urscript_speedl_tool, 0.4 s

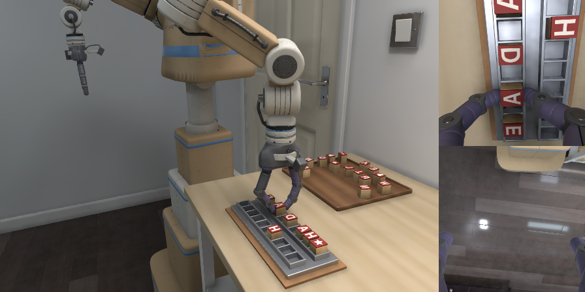R -487 144 1110, 0 100 0, 42 0 -91, 126, tips 0 -74 146, 0 74 147. L 113 348 595, 0 100 0, -94 0 -35, 20, tips 0 19 146, 0 -18 147. Base. Camera 395, -2 33 94, 100 5 0

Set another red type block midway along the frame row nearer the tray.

speedl(in_tool([0.000, 0.000, 0.000, 0.00, 0.00, 0.00]), a=5) # right
rq_move(0) # right
set_thumb([0.000, 0.000, 0.000]) # right
set_index([0.000, 0.000, 0.000]) # right
speedl(in_tool([0.000, 0.000, 0.008, 0.00, 0.00, 0.00]), a=5) # left
rq_move(196) # left
set_thumb([0.000, 0.027, 0.005]) # left
set_index([0.000, -0.032, 0.007]) # left
set_base([0.000, 0.000, 0.000])
